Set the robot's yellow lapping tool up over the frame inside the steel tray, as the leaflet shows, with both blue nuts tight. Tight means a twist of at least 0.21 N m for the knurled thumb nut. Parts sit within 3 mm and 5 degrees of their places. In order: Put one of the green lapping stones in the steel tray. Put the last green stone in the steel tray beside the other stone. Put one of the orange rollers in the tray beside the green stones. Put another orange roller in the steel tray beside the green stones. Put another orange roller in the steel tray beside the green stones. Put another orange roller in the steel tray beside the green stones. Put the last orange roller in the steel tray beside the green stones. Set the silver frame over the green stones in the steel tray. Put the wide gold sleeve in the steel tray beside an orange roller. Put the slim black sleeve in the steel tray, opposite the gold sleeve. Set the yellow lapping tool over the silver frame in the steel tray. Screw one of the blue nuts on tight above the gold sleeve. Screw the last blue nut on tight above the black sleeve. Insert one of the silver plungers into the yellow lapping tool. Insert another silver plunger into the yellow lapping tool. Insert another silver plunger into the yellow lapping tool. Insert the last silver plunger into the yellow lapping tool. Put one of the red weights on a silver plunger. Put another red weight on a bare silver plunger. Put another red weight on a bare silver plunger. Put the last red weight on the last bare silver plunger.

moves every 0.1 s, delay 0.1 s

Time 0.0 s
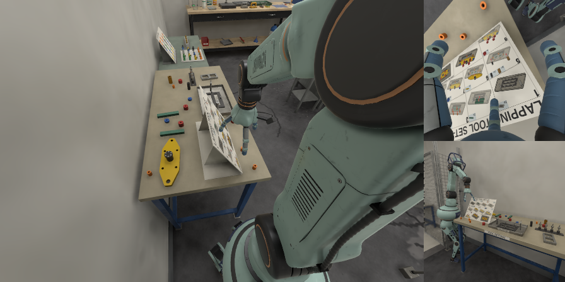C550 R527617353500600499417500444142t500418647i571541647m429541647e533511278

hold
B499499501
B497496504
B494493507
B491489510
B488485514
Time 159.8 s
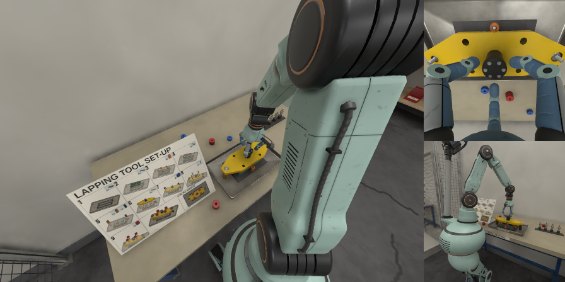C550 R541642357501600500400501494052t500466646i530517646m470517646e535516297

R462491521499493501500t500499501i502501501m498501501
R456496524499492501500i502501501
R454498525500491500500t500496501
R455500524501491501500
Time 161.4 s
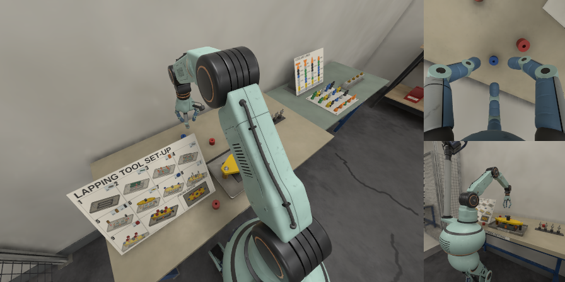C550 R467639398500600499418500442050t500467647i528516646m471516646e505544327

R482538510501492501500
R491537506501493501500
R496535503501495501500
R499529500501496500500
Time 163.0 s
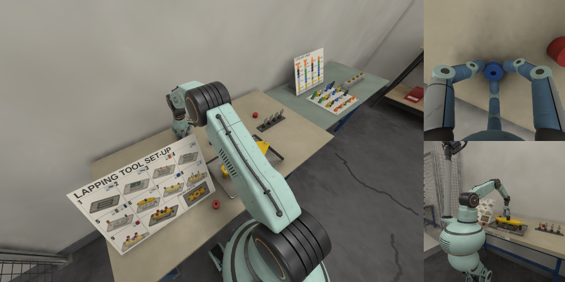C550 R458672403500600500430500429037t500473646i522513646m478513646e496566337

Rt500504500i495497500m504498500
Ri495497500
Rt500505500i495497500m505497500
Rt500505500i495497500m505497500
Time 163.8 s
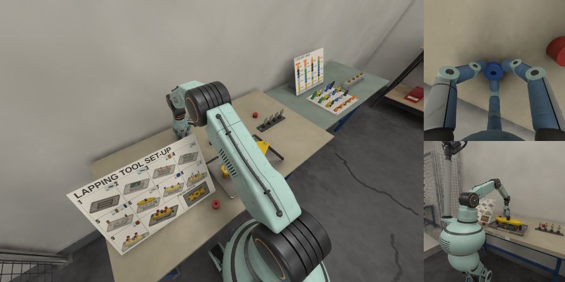C550 R458672403500600500430500429027t500478647i518510648m482511648e496566337

Rt500514493i482490489m518490489
Rt500515493i481489489m519489489
Rm518489490
hold
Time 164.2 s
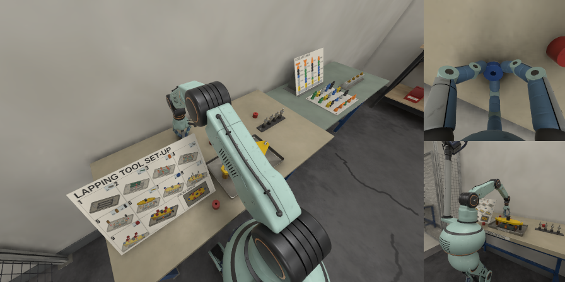C550 R458672403500600500430500429025t500478646i517510646m483510646e496566337

hold
R500491500500499500500
R500480500500497500500
R501471500500496500500
R502465499500495500500
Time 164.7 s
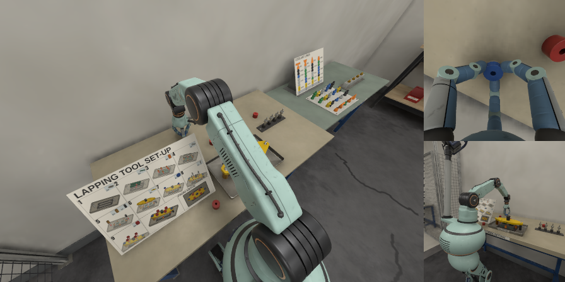C550 R458667403500600500432500427025t500478646i517510646m483510646e496564336

R507459497500493500500
R514455494500491500500m516488491
R524459490500490500500
R533465485500489499500
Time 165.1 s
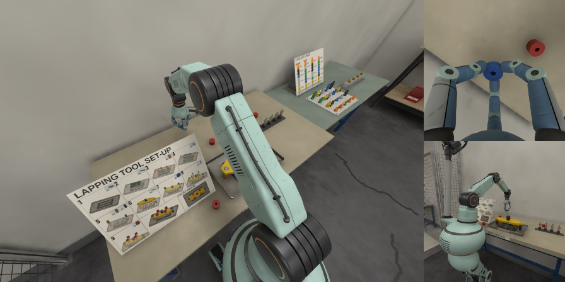C550 R462648401499600501440500420025t500478646i517510646m483510646e500553332

R539475480499489499500
R542484476499489499500
R543492473499489499500
R542497470500488499500
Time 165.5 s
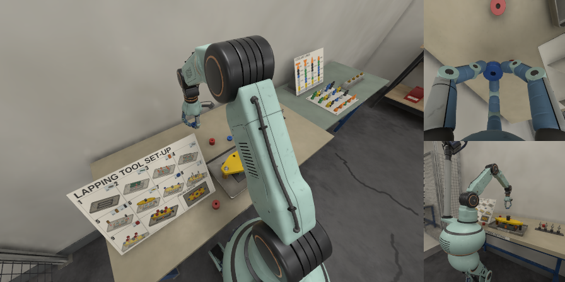C550 R477639393499600501453500412025t500478646i516510646m483510646e510537322

R539500467500488500500i483489490m517489490
R539500463499489500500
R535500461499489499500
R532500459499488499500
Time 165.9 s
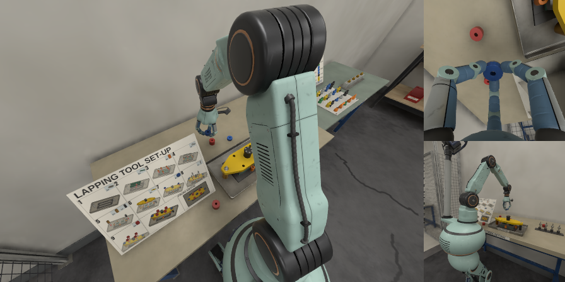C550 R496638376499600501471500404025t500478646i516509646m483510646e519525311

R530501457500489499500
R527501456500490499500
R522501457499491499500
R518503459499491499500
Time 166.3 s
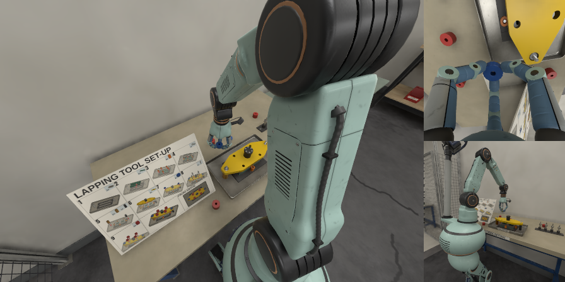C550 R509639357499600501488501401025t500478646i516509646m483510646e526517297

R514505463499492499500t500515493i484488490
R511506469499494500500
R508509477499496500500
R505510484500497500500
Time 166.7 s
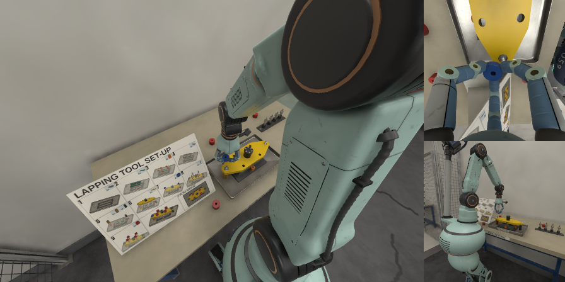C550 R515641342499600501498501400025t500478646i517509646m483510646e530513286

R502507491
hold
R500500500499500499500
hold
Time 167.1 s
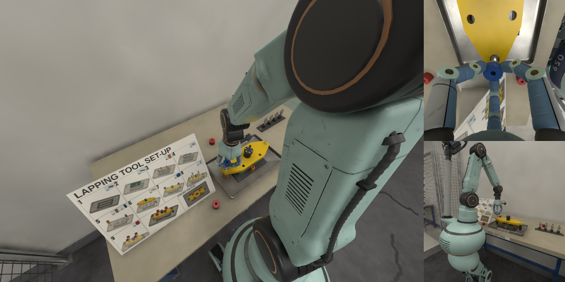C550 R516643338499600501501501400025t500478646i517509646m483510646e530512285

R500500501500500500500
Rm516488490
hold
R500501499
R499506498
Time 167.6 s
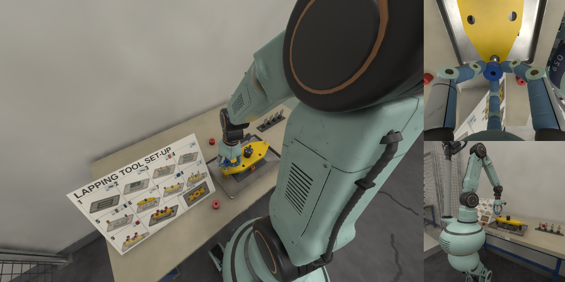C550 R516643338500600500501500400025t500478646i517509646m483510646e530512286

R499510497
R500508498
R500505499
R500504500
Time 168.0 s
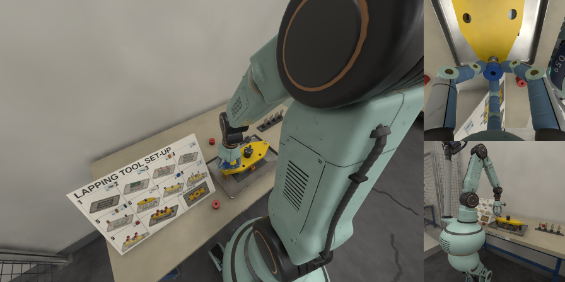C550 R516646337500600500501500400025t500478646i517509646m483509646e529513288

R500505500
R500506500
R500507500m515488491
R500507500
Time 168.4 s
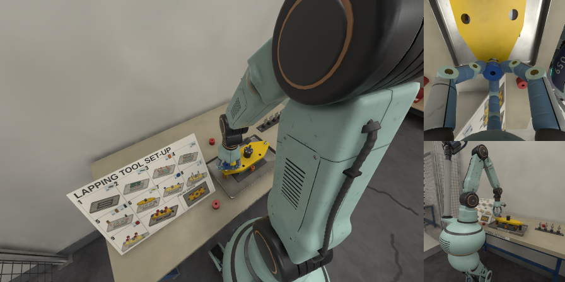C550 R516649337500600500501500400025t500478646i517508646m483509646e528514290

R500507499
hold
hold
hold
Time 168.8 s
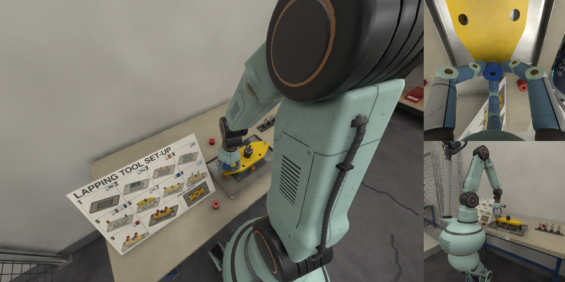C550 R516651337500600501501501400025t500477646i517508646m483509646e528514292

R499502500500523500500
R499502500499546500500
R500502499499554500500
R500502499500555500500
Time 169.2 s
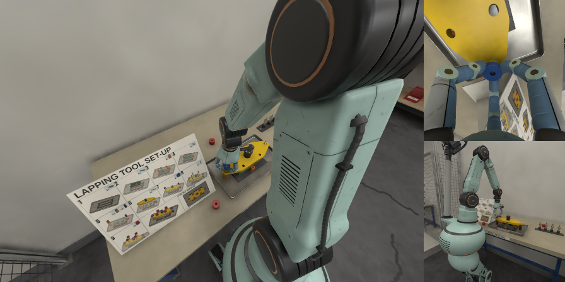C550 R516651338500600500457500410024t500477646i517508646m483509646e528515292

R500502499500555501500
R501502499500556501500
R501502499499555501500
R501502499499556501500t500516493i485489491m516487491
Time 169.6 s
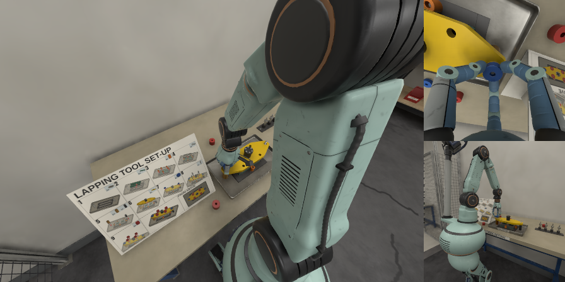C550 R515651338500600501405501470025t500478646i516509646m482509646e528514292

R502501498499556500500
R502501498500555500500
R502502498500555501500i486487491
R502502498500555501500
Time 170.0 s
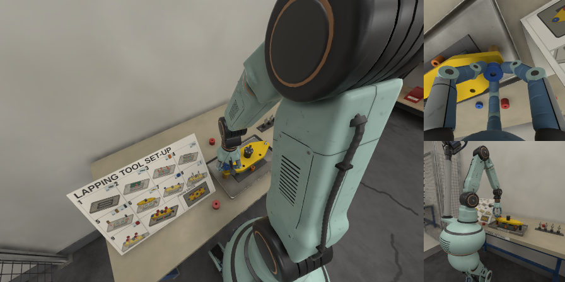C550 R515651338501600501414500552025t500479645i516510646m482510646e528515292

R501501497499555501500
R501501497499556501500
R501502497499556501500
R501501497500556500500
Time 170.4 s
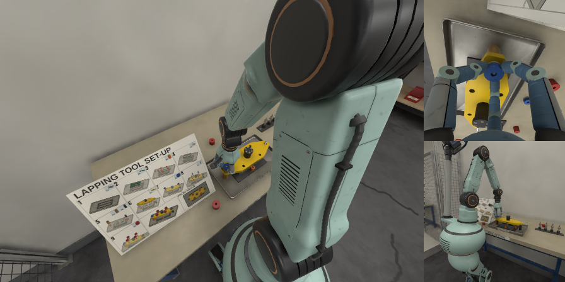C550 R515651338500600501481499598025t500480645i517510646m483511646e528515292

R501501496500555500500
R500502496499555501500
R500501497499555501500
R500501497500556501500i483486490m515484490
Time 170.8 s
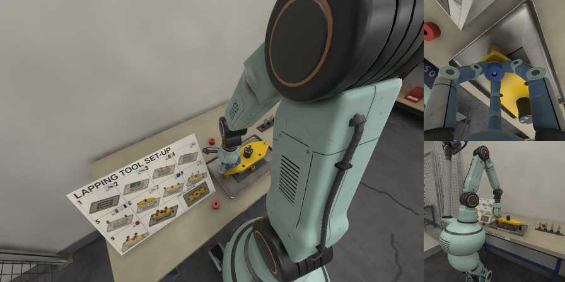C550 R515651338500600500560500580025t500480645i518510646m484512646e527515292

R500501497500556501500
R500501497500555501500
R499501497499556500500
R499501497499556500500t500514494i481489490m512484491
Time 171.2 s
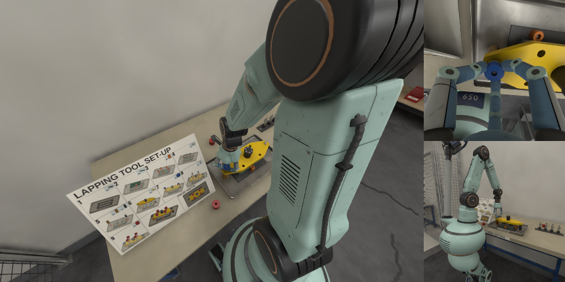C550 R516651338500600501598500520025t500480645i519509646m485511646e528515292

R499501498500556501500
R499501498500555501500
R499501498500555500500
R499501498500551500500
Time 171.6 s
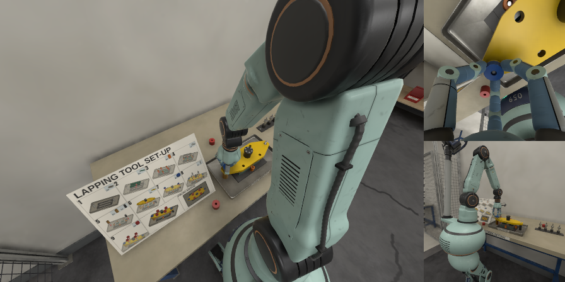C550 R516651338500600500573500432025t500478646i519508646m485510646e528515292

R499501499500532500500t500515493i481490490m511484492
R499501499499511500500
hold
hold
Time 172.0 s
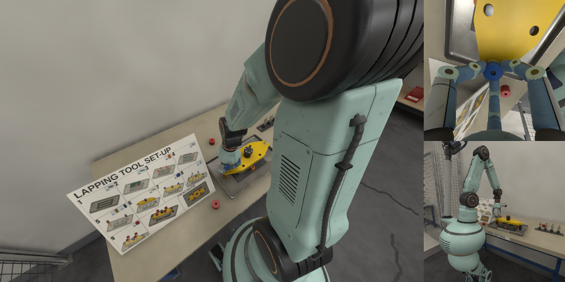C550 R516651338500600500542500409025t500478646i518508646m484509646e527515292

R499501499t500508497i490495496m506493496
Rt500501500i500499500m501500500
Rt500498500i502501500m498501500
Rt500496500i504502500m496502500
Rt500496500i503502500m496502500
hold
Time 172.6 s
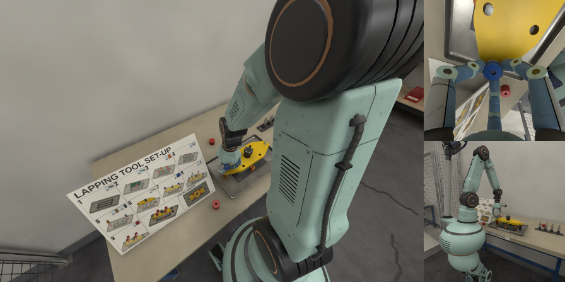C550 R516651337500600500542500409030t500475647i520509647m482510646e527515292

Rt500499500i503503500m496502500
Rm497502500
R500500500500488500500
R500500500500465500500i501502500
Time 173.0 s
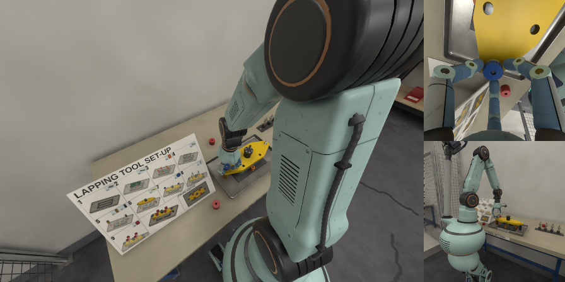C550 R516651337500600500542500409036t500472647i523511647m479512646e527515293

R500500500500450500500i500501500
R500500500500446500500
R500500500500446500500m499501501
R500500500500446500500
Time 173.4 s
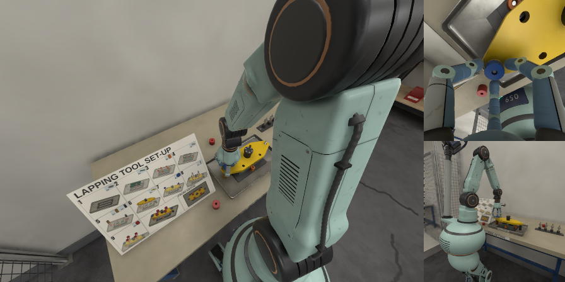C550 R516651337500600500589500454039t500472647i524513647m477513646e527515293

R500500501500445499500
R500500501500446499500
R500500500500445500500
R500501500500445500500
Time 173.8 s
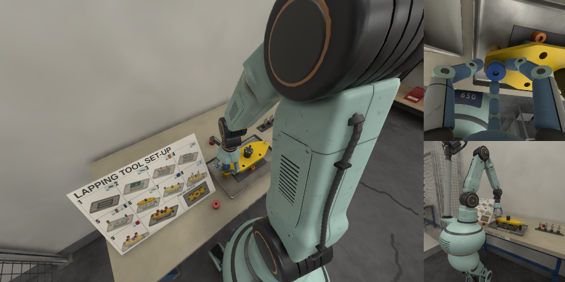C550 R516651338501600500594499534040t500472647i524513647m476514647e527515293

R500501500500446500500
R500500500500445500500
R500500500500445499500
R500500500500445499500
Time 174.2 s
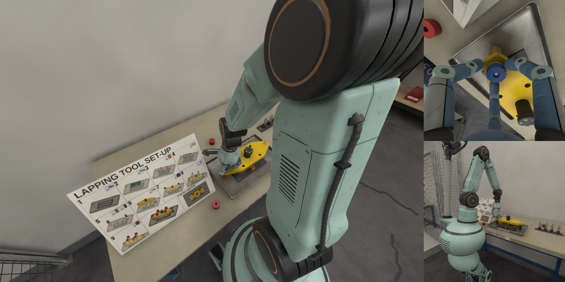C550 R515651338500600500537500593040t500472647i524513647m476514647e528515293

R500500500500445500500
R500500500500446500500
R500500500500446499500
R500500500500445499500
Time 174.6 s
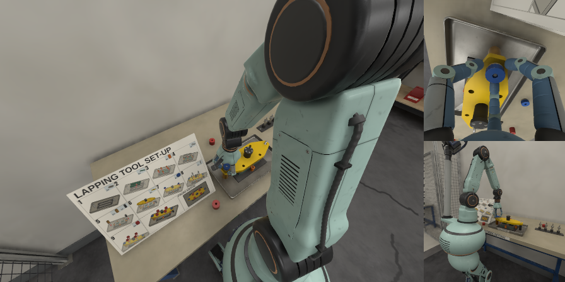C550 R515651338500600501456499590040t500472647i524513647m476514647e528515292

R500500500500446499500
R500500500500446499500
R499500500500445499500
R500501500500445499500
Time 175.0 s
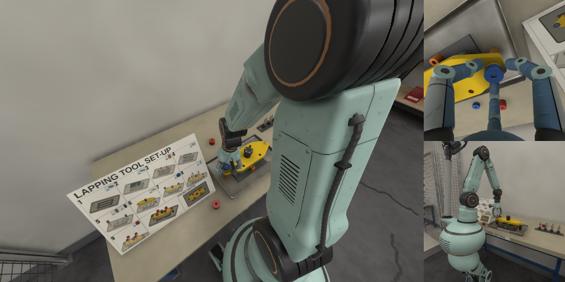C550 R515651338500600500404500528040t500472647i524513647m476514647e527515293

R500501500500445499500
R500500500499445500500
R500500500499446500500
R500500501500445499500
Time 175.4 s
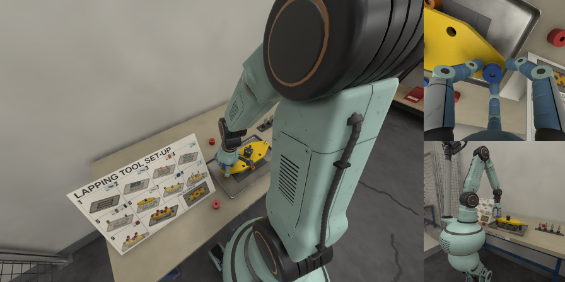C550 R515651337500600500415500447040t500472647i524513647m476514647e527515293

R500500501501445499500
R500500500500445500500
R500500500500459500500
R500500500500480500500
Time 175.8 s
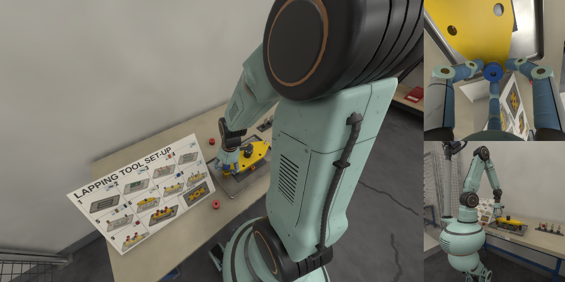C550 R515652338500600500483500401040t500472647i524513647m476514647e527515293

hold
hold
Rt500505500i495498500m505497500
hold
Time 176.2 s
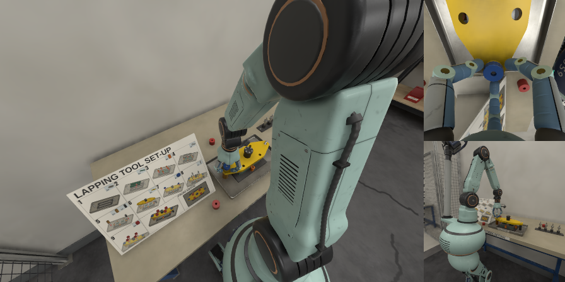C550 R515652338500600500501500400040t500472647i524513647m476514647e527515293

Rt500505500i495498500m505497500
Rt500499500i495497500m505497500
Rt500499500i495497500m505497500
Ri500499500m505497500
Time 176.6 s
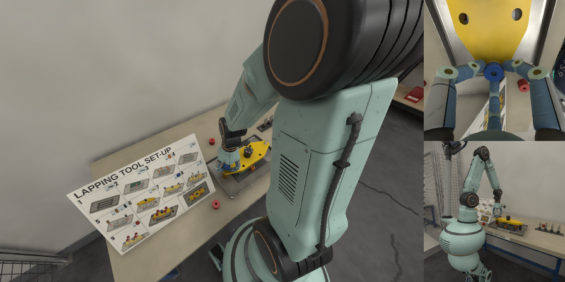C550 R515651338500600500501500400030t500476647i519512647m481511647e527515293

Rt500502499i498499499m502499499
Rt500508498i491495496m508495496
Rt500512495i484492492m513492492
Rt500512495i484491492m514492492
R500500500500504500500
